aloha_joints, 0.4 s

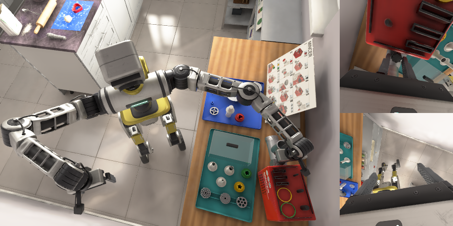R joints 149 42 -125 94 -49 97 -138, 404 -230 1260, 0 0 -100, 0 -100 0, 110. L joints 95 54 -102 41 -82 86 -27, 519 540 1020, 2 1 -100, -22 -98 -1, 31. Torso joints 476. Base. Camera 601 63 2076, -42 5 -90, 31 95 -9
[1.655, 0.940, -1.785, 0.708, -1.428, 1.494, -0.465, 0.28, 2.593, 0.728, -2.183, 1.648, -0.860, 1.685, -2.415, 1.00, 0.476, 0.000, 0.000, 0.000]

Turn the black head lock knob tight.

[1.656, 0.940, -1.787, 0.723, -1.438, 1.493, 0.132, 0.28, 2.591, 0.728, -2.184, 1.649, -0.861, 1.684, -2.414, 1.00, 0.476, 0.000, 0.000, 0.000]
